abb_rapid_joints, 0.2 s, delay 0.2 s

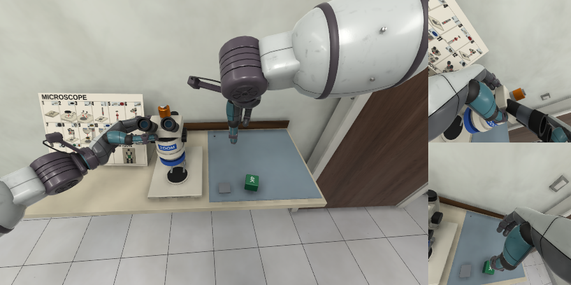R joints 142 39 -110 125 65 -88 111, 665 -101 1007, 1 0 -100, 91 -42 1, 69, tips 21 13 153, 34 102 154, 9 102 155. L joints 59 69 -47 120 33 -1 129, 684 166 997, 16 -99 0, -98 -16 13, 74, tips 18 -20 156, 33 -111 157, 9 -118 154. Torso joints 397. Base. Head -3 43. Camera 231 -5 1354, 73 -4 -68, -5 -100 0
T_ROB_R: MoveAbsJ [141.8,39.5,-110.3,124.7,64.6,-87.9,110.9], vmax, fine, tool0;
T_ROB_R: g_MoveTo 68.7;
T_ROB_R: Set_thumb [21.3,13.2,152.9];
T_ROB_R: Set_index [33.8,102.2,154.4];
T_ROB_R: Set_middle [9.0,102.4,154.8];
T_ROB_L: MoveAbsJ [59.4,69.2,-47.2,120.4,33.2,-0.6,129.0], vmax, fine, tool0;
T_ROB_L: g_MoveTo 74.2;
T_ROB_L: Set_thumb [18.1,-20.0,156.1];
T_ROB_L: Set_index [32.8,-110.9,157.1];
T_ROB_L: Set_middle [8.8,-118.3,154.3];
Set_torso [397.4];
Set_base [0.0,0.0,0.0];
Set_head [-3.1,42.7];

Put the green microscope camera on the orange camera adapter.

T_ROB_R: MoveAbsJ [137.3,46.3,-117.1,130.1,52.4,-81.2,109.1], vmax, fine, tool0;
T_ROB_R: g_MoveTo 68.6;
T_ROB_R: Set_thumb [21.2,13.5,152.9];
T_ROB_R: Set_index [33.6,101.7,154.5];
T_ROB_R: Set_middle [9.0,101.9,154.8];
T_ROB_L: MoveAbsJ [58.3,68.8,-46.0,120.4,33.0,-1.2,128.9], vmax, fine, tool0;
T_ROB_L: g_MoveTo 59.6;
T_ROB_L: Set_thumb [19.6,-35.7,154.7];
T_ROB_L: Set_index [31.7,-100.4,157.7];
T_ROB_L: Set_middle [8.9,-118.3,154.3];
Set_base [-0.1,0.0,0.0];
Set_head [-2.9,42.8];
